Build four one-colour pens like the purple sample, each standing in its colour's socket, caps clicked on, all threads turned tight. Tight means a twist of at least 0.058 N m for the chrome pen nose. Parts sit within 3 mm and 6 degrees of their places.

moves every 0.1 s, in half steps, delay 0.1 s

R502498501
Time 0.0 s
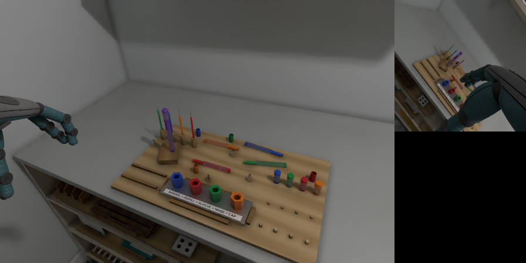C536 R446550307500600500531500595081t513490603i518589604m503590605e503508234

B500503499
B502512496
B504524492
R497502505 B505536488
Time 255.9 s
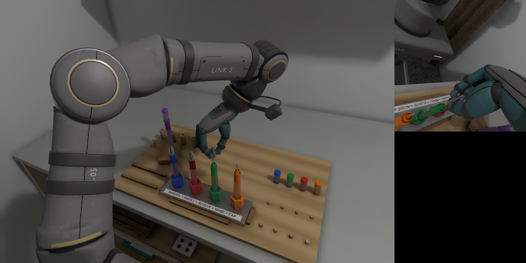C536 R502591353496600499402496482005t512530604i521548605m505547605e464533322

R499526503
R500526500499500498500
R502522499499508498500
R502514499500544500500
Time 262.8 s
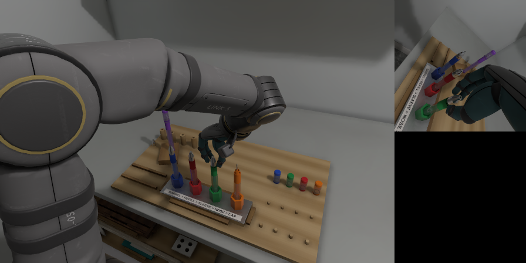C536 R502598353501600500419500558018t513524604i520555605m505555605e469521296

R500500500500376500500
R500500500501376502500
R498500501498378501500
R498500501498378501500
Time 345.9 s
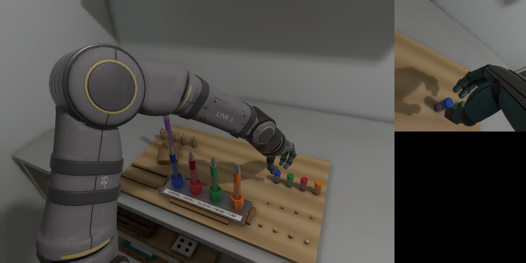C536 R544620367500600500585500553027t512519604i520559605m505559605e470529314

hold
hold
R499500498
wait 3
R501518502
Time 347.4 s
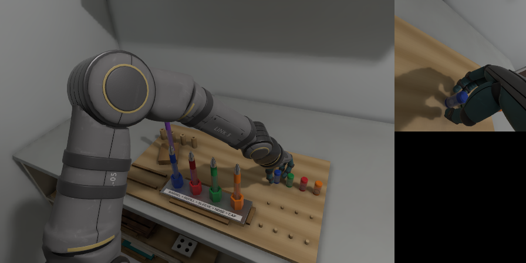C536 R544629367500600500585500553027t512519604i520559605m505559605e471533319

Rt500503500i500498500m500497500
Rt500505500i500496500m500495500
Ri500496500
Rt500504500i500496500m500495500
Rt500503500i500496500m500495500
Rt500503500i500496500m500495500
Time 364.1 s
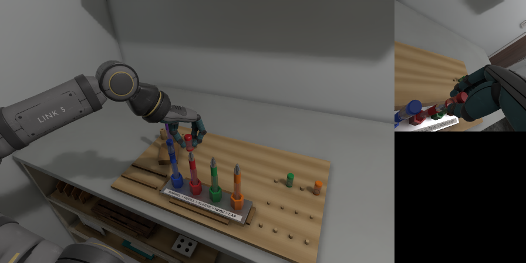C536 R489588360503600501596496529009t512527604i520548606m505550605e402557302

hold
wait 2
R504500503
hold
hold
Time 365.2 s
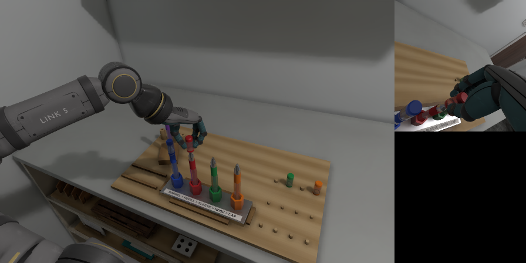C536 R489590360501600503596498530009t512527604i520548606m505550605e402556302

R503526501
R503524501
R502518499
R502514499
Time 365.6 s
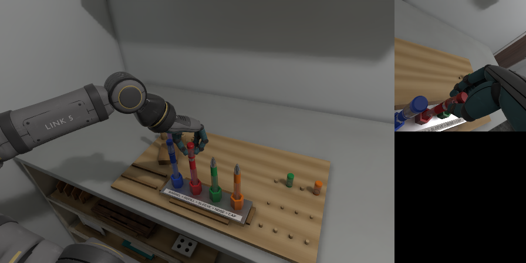C536 R489595360499600504596499530009t512527604i521548606m505550605e402556302

R503510501
R503510501
R503510501t502517494i498491497m499492497
R502510499t503519493i497490496m499492496
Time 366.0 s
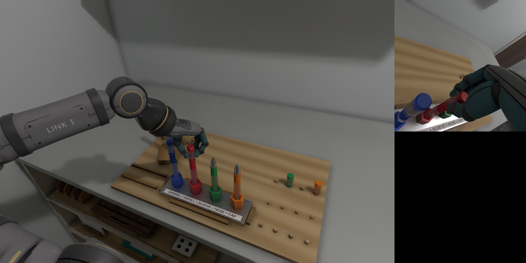C536 R489596360500600504596499530009t512527604i521548605m505550605e402556302

Rt503521492m499491496
hold
R502504499i498490496
R502500499
R502496499
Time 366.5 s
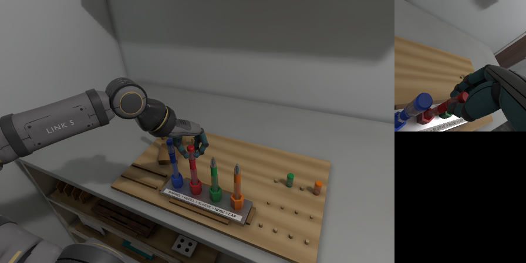C536 R489597360500600505595499530008t512528604i520547605m504550605e402556302

R504490500
R504486500
R503486501t503514495i498493497m501493497
R502490499
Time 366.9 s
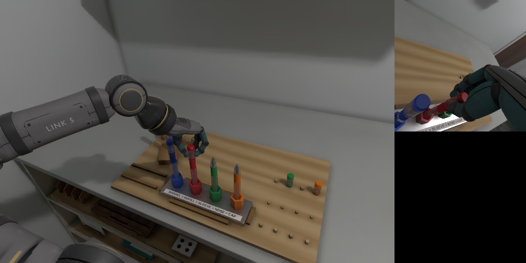C536 R489595360499600504596499530008t512528604i520547605m504550605e403555302

hold
hold
hold
R501506502
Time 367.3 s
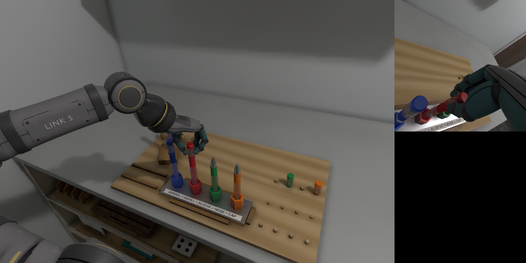C536 R489594360499600504596499530009t512527604i520548605m506550605e403555302

R499510503503502501500
R499512503e496510502
R501510502
hold
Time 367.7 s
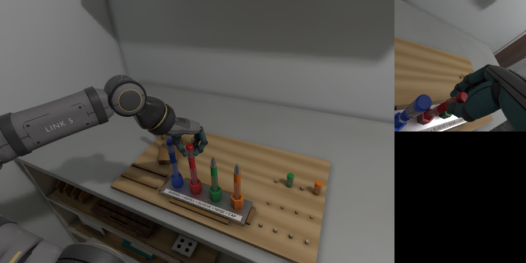C536 R489596360499600505596499529009t512527604i520548605m506550605e402556301

hold
hold
Rt501511497i499494498m500495498
Rt500504499i500498499m500498499
Rt500499500i500501500m500501500
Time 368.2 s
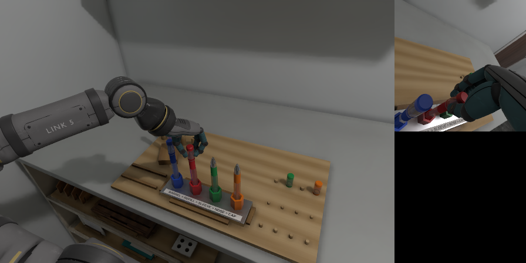C536 R489596360499600505596499529009t512527604i520548605m506550605e402556302

Rt500499500i500502500m500501500
Rt500498500i499502500m500502500
Rt500498500i499502500m500502500
Rt501495500i500507500m500506500
Rt501494500i500509500m500508500
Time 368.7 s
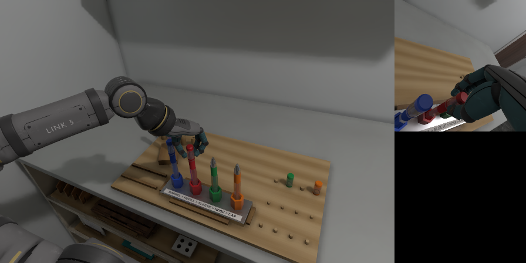C536 R489596360499600505596499529015t512524604i520551605m506553605e402556302

Rt501496500i500507500m500505500
hold
Ri500501500
hold
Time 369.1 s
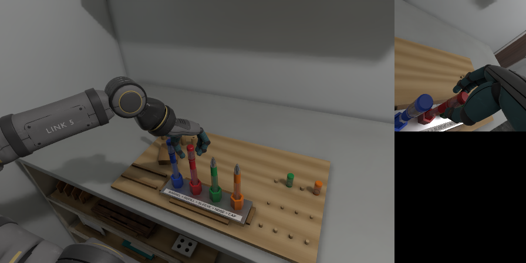C536 R489596360499600505596499529027t513520604i520559606m506559605e402556302

R503496501
R504482498
R504462494
R513446482
R529442472498502501500
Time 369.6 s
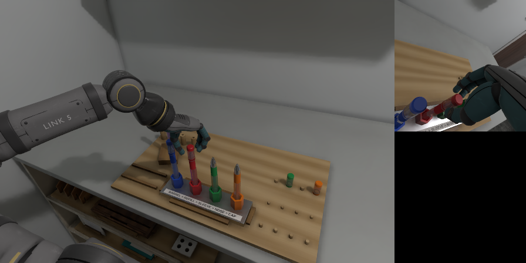C536 R489590359499600505596499529027t513520604i520559606m506559605e403555301

R557458471e525470523
R583480479497502499500
R606510489497504499500
R614534499497504499500
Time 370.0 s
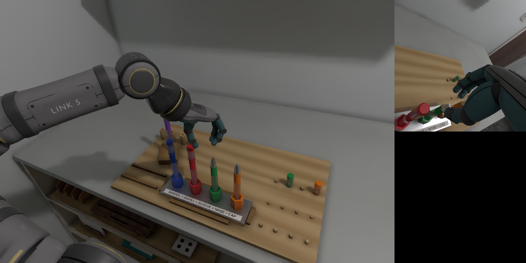C536 R503586355499600504596500527027t513520604i520559606m506559605e410547307

R615550507497504499500e582460562
R611558512499504498500e588470563
R608564515499504498500
R606568519499504498500
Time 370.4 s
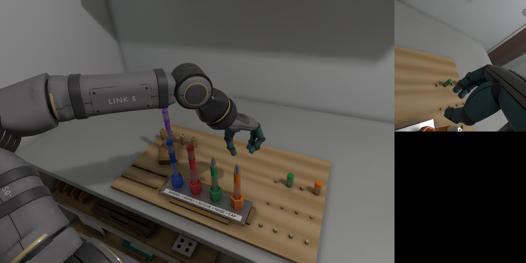C536 R521594356499600502597500525027t513520604i520559606m506559605e422542316

R602572521499504498500
R598576522499504498500
R593578521
R586576520500502500500
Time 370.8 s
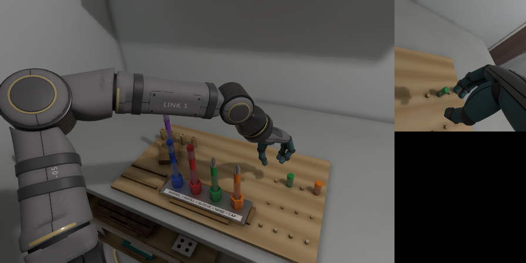C536 R540608360500600501597500522027t513520604i520559606m506559605e441540327

R566566516500502500500
R544552512500502500500
R521532507
hold
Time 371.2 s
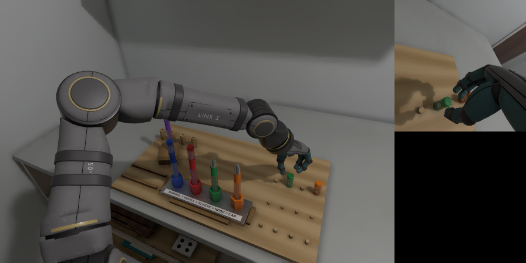C536 R552620363499600500598501521027t513520604i520559606m506559605e456546335

hold
hold
hold
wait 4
R500518500499502498500
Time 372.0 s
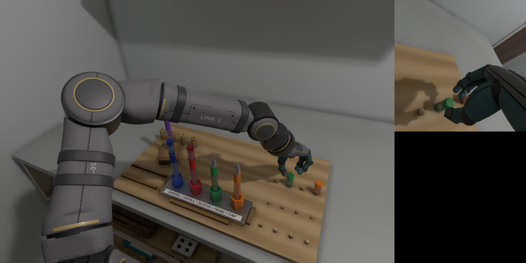C536 R552620363500600500598500521027t513520604i520559606m506559605e456546335

R498536501
R500546500
R499542498498500501500
R501526497
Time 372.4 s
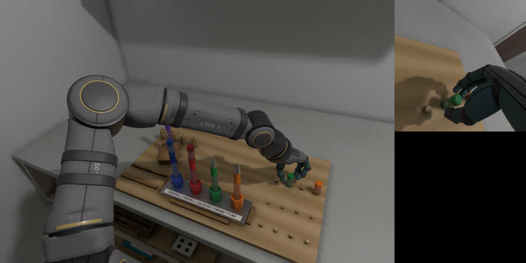C536 R552626363500600500598500520027t513520604i520559606m506559605e457548336

R500512500
hold
hold
hold
Rt500505500i500494500m500495500
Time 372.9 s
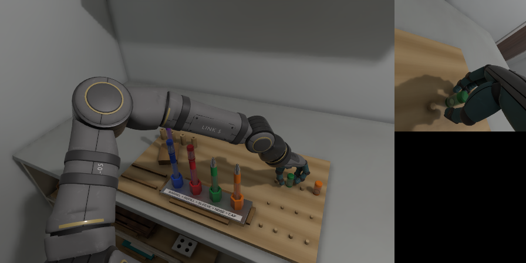C536 R552629363500600499598500520027t513520604i520559606m506559605e458549337

hold
Rt500505500i500494500
Rt500504500i500494500m500495500
Rt500504500i500494500m500495500
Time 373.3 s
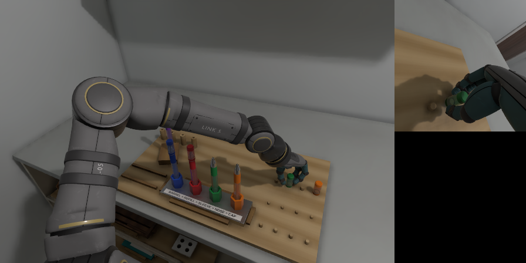C536 R552629363500600499598500520016t513525604i520553606m506554605e458549337

Rt500504500i500494500m500495500
Rt500501500i500498499m500499500
Rt500506498i499496498m500498499
Rt501512496i499493497m499495497
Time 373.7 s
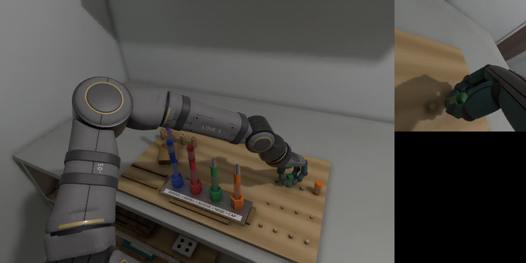C536 R552629363500600499598500520012t513526605i520550606m506551606e458549337

Rt502517494i498491497m499493496
R500486500t502515495
R499464498t502515495i498491497m500493497
R487436497502502499500e466488490
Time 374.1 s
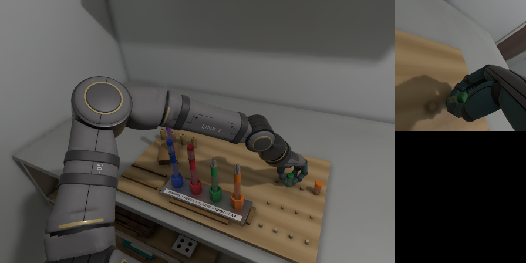C536 R551628363500600499598500521009t513528604i520550606m505550604e457549337

R467416492502506499500
R441406489499508498500t501515495
R421408486499510498500
R409414483499510498500
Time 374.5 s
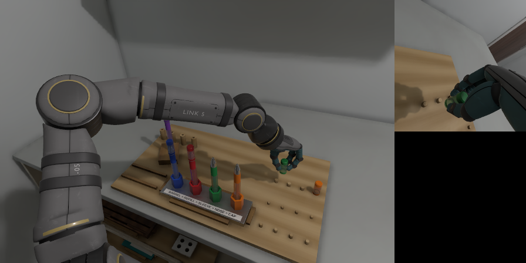C536 R542610361501600500599499516009t513528604i520549605m505550604e443546332

R402422482499510498500
R396428480499510498500
R392434480500510500500e397528451
R391440479500510500500
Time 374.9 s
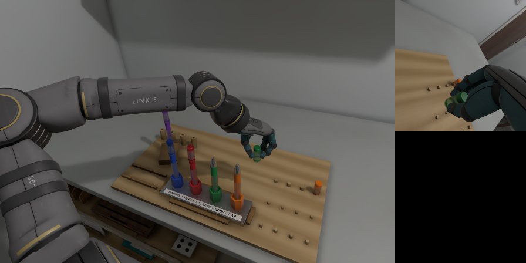C536 R525597358503600500599497511009t513528604i520549605m505550604e428546325

R392448480500510500500
R404462483497508499500
R426478486497508499500
R453492490
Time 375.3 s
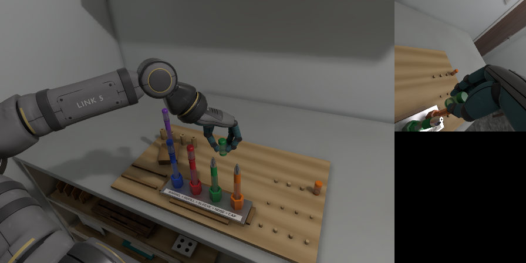C536 R506588354504600500600496505009t513528604i520549605m505550604e411553315

hold
hold
hold
hold
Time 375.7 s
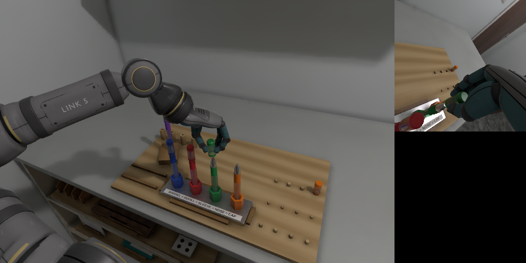C536 R501588353504600499600496503009t513528604i520549605m505550604e407556311

hold
hold
R503502501
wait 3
R505510497504500503500t502518493i498490496m499493497
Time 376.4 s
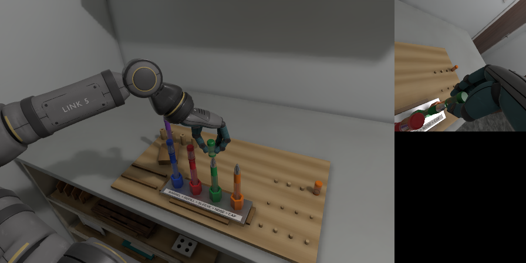C536 R501588354504600499600496503009t513528604i520549605m505550604e407556312

R505520497505500506500t503520492i498489496m499492497
R505526497505500506500
R504528500m500491496e499506503
R503528501i498488495
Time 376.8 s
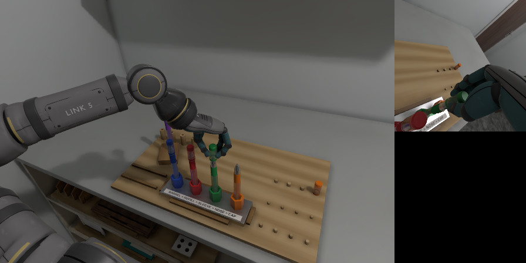C536 R502593353501600502600499503009t513529604i520550606m505550605e407555311

R503524501
R502518499
R502514499
R503510501
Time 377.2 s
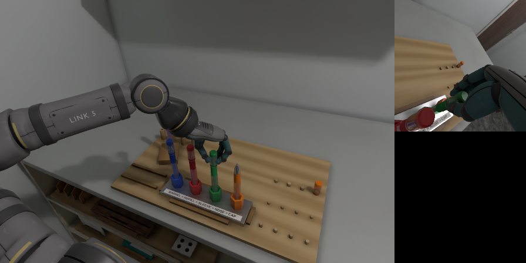C536 R502596353501600502600499503009t513528604i521549605m505550605e407556311

R503510501
R503510501
R502510499
hold
hold
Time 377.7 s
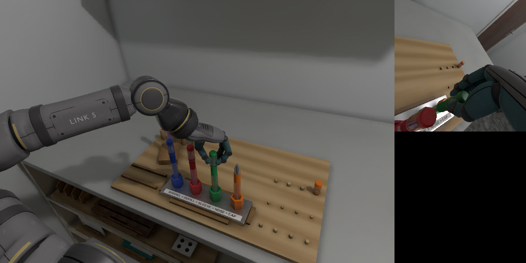C536 R502597353501600503600499503009t513528604i521548605m505550604e407556311

R503506501
R503500501
R503496501
R502492499
R502488499
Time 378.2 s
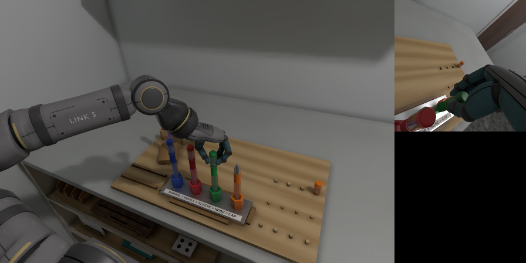C536 R502596353501600502600499503009t513528604i521549605m505550604e407556311

R503486501
R503490501
hold
hold
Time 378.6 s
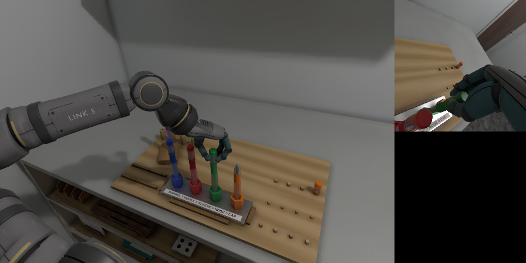C536 R502594353501600502600499503009t513528604i521549605m505550604e407556311

hold
R500504500
R499508503
R499510503
R501508502
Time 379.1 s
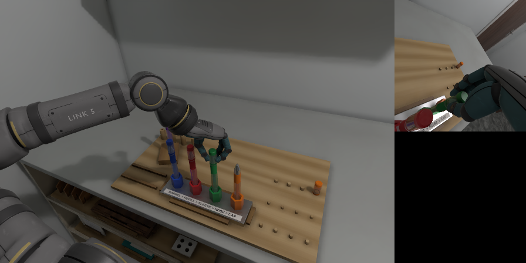C536 R502595353501600502600499503009t513528604i521549605m505550604e407556311

hold
R502502499
hold
hold
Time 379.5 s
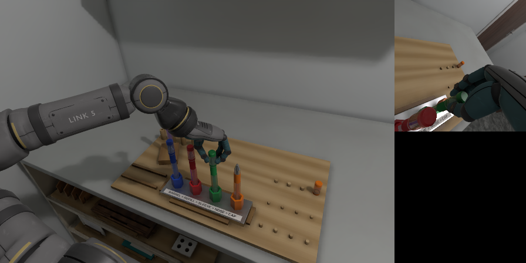C536 R502596353501600502600499503009t513528604i521549605m505550604e407556311

hold
Rt501511497i498494498m500496499
Rt501500500i500499500m500499500
Rt500499500i500501500m500501500
Rt500499500i500502500m500502500
Rt500499500i500502500m500503500
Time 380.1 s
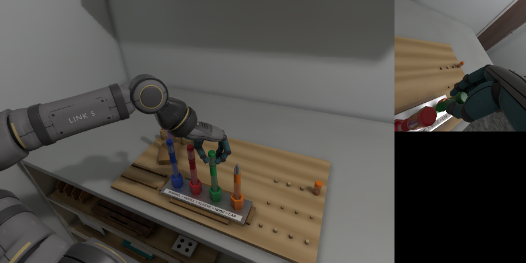C536 R502596353501600502600499503012t513526604i521550605m505551605e407556311

Rt500498500i500503500m500503500
Rt500493500i500508500m500507500
Rt500494500
Rt500496500i499506500
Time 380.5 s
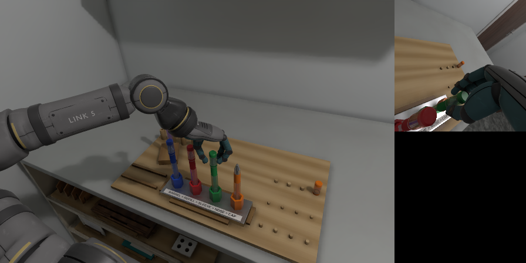C536 R502596353501600502600499503021t513522604i521555605m506556605e407556311

hold
hold
hold
R503490501
R503472501
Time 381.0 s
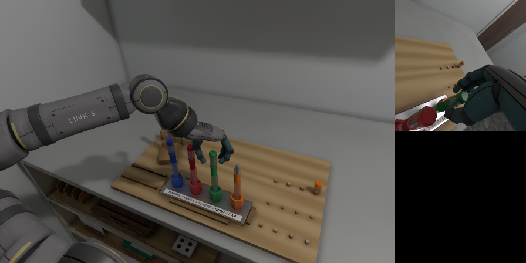C536 R502596353501600502600499503027t513519604i520559605m506559605e407556311

R506448499e507492505
R514428497
R531424500
R555436502498500501500
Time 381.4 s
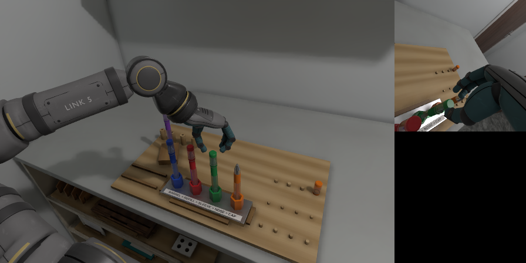C536 R503586353501600502600499503027t513519604i520559605m506559605e408554312

R580466500
R599498502e570464546
R608526502
R609546504
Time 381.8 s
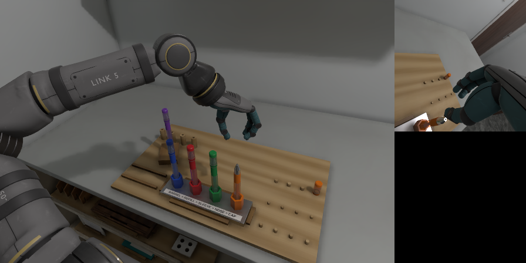C536 R518581354500600501600500503027t513519604i520559605m506559605e419546318

R606558503499500498500
R602566503
R599570502e585500540
R597574501500498500500e587508539
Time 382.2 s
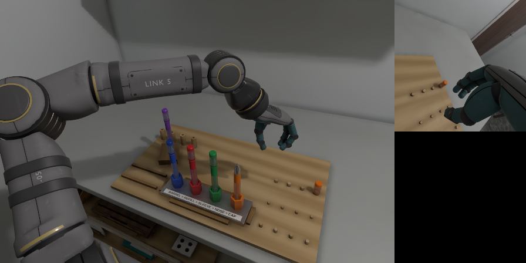C536 R540593354500600500600500503027t513519604i520559605m506559605e439542328

R592578501e589514536
R590580502
R586582502
R581582502500500500500
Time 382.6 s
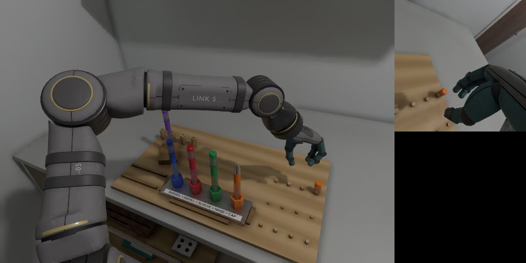C536 R557607354500600500600500504027t513519604i520559605m506559605e456546334

R565576501
R547562501
R527542500
R513520500
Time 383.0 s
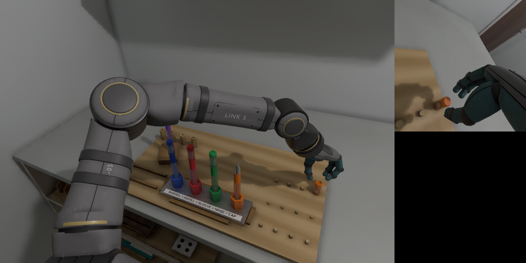C536 R566618355499600500600501504027t513519604i520559605m506559605e465550337

R504508500
hold
hold
hold
hold
